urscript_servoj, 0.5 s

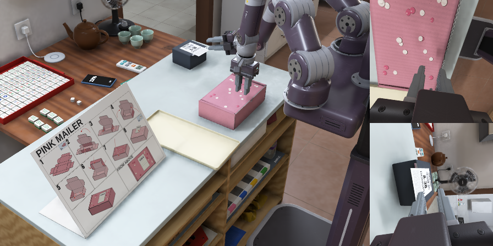R joints 12 55 55 47 -28 -55 -77, 668 -230 117, 95 19 -26, 26 3 97, 26. L joints -30 42 6 120 -1 11 -60, 360 20 126, 2 -1 -100, -100 0 -2, 26. Torso joints 786. Base. Camera -316 1322 1074, 47 -64 -61, -81 -59 -1
servoj([0.2111, 0.9625, 0.9642, 0.8172, -0.4972, -0.9531, -1.3524]) # right
rq_move(185) # right
servoj([-0.5153, 0.7376, 0.0990, 2.0931, -0.0137, 0.1931, -1.0420]) # left
rq_move(184) # left
set_torso([0.786])
set_base([0.000, 0.000, 0.0000])

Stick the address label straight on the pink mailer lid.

servoj([0.3963, 1.6752, 0.4608, 0.3635, -1.0989, -1.2324, -1.0207]) # right
servoj([-0.5345, 0.7763, 0.0023, 1.8789, -0.1019, 0.3990, -0.9517]) # left
rq_move(255) # left
